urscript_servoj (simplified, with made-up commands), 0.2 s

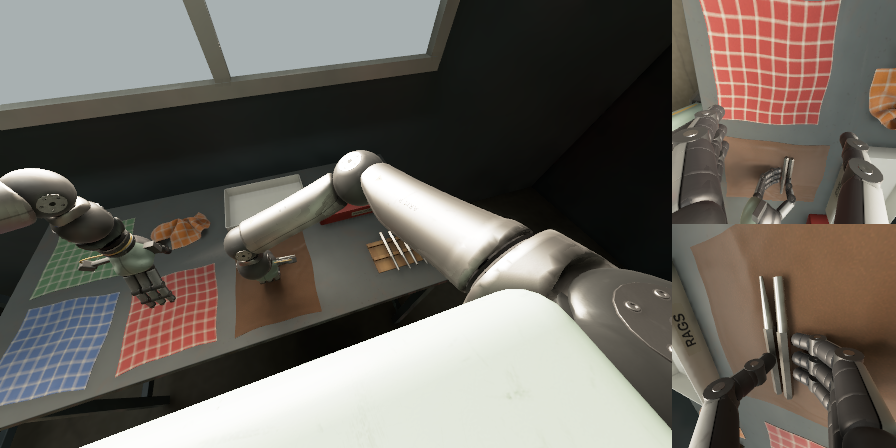R joints 78 -8 -117 81 -63 -33 2, 512 91 845, 43 0 -90, -90 4 -43, 18, tips 0 -19 145, 23 18 147, 0 17 146, -23 17 147. L joints 109 54 -126 106 -67 5 -41, 498 340 986, 1 0 -100, 100 0 1, 126, tips 0 76 145, 23 -74 147, 0 -74 147, -23 -74 147. Torso joints 831. Base. Head -18 54. Camera 125 -20 1548, 56 -18 -81, -31 -95 0
right: servoj([1.3681, -0.1346, -2.0393, 1.4063, -1.1003, -0.5729, 0.0284])
right: rq_move(218)
right: set_thumb([0.000, -0.019, 0.145])
right: set_index([0.023, 0.018, 0.147])
right: set_middle([0.000, 0.017, 0.146])
right: set_ring([-0.023, 0.017, 0.147])
left: servoj([1.9107, 0.9468, -2.2055, 1.8523, -1.1737, 0.0831, -0.7085])
left: rq_move(0)
left: set_thumb([0.000, 0.076, 0.145])
left: set_index([0.023, -0.074, 0.147])
left: set_middle([0.000, -0.074, 0.147])
left: set_ring([-0.023, -0.074, 0.147])
set_torso([0.831])
set_base([0.000, 0.000, 0.0000])
set_head([-0.3154, 0.9410])

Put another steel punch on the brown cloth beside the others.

right: servoj([1.3932, -0.1248, -2.0120, 1.4519, -1.1451, -0.5714, 0.0633])
right: rq_move(217)
right: set_middle([0.000, 0.018, 0.147])
